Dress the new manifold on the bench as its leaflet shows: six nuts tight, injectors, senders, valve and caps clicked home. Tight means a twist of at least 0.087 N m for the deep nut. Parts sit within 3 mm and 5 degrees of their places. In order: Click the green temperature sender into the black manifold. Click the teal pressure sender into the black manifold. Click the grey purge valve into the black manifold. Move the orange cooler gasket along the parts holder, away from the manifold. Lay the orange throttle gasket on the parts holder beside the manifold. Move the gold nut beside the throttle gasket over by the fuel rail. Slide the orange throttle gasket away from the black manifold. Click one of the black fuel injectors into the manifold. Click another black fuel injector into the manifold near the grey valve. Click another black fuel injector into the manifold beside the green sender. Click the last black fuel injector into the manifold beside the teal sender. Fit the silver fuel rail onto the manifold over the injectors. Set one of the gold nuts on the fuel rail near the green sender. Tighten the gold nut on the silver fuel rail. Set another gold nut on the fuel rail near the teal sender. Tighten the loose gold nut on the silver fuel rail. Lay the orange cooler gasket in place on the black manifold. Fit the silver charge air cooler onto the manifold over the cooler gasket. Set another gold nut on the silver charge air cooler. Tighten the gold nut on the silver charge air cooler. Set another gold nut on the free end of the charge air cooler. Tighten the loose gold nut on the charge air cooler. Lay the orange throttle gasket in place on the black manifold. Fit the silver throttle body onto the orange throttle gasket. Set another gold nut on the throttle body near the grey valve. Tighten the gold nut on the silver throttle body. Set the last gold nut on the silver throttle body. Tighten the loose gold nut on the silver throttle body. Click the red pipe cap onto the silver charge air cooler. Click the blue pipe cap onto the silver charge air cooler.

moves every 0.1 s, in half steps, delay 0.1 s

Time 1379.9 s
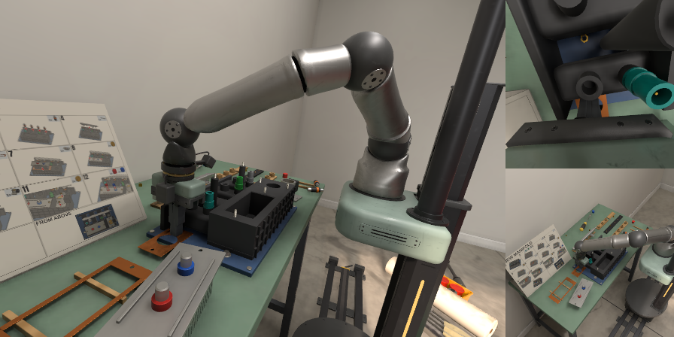C515 R467578374500600500587500451000e548480372

R501492502
R500492500
hold
hold
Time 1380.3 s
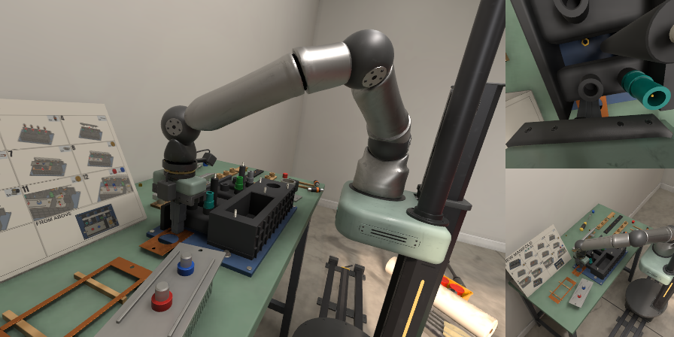C515 R467577374500600500587500451000e548479372

hold
R494498488500494500500
R489496477500486500500
R484498463500486500500
R479500450500488500500e494530490
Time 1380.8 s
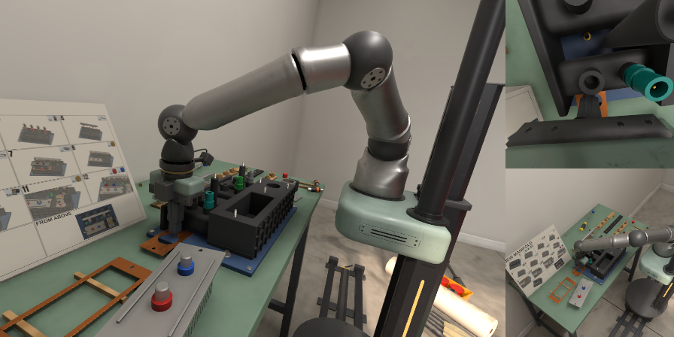C515 R466577372500600500590500456000e548480372

R473502438
R473502432
R475500441
R480502454
